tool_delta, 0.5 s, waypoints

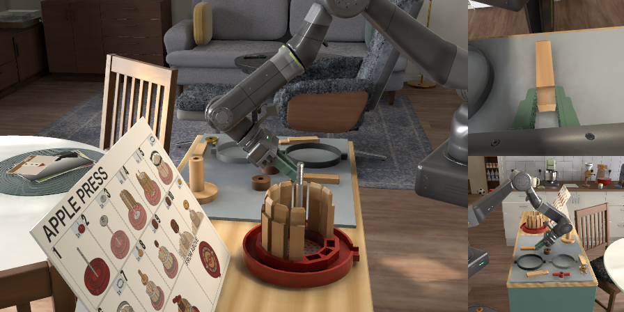R 139 535 1261, 76 64 -11, -14 -1 -99, 23. Base. Camera 561, 0 36 93, 100 1 0

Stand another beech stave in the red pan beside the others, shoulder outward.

R516506488501498502477 B500500500
